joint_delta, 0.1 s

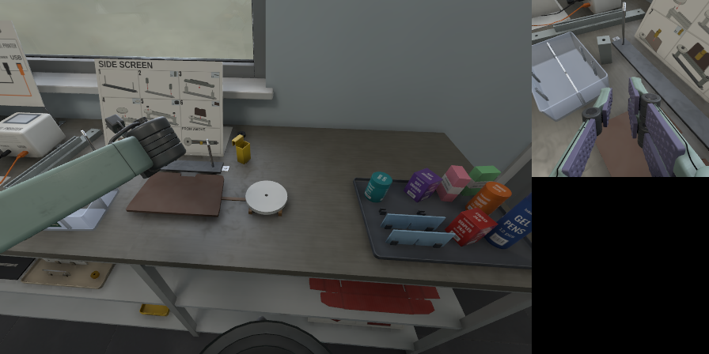R joints -96 107 82 128 127 84 -92, 667 338 145, 49 66 -58, 81 -59 0, 19. Torso joints 556. Base. Head 0 44. Camera 238 0 509, 72 0 -69, 0 -100 0

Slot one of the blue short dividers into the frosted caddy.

R486496475542482449547500 B500500500
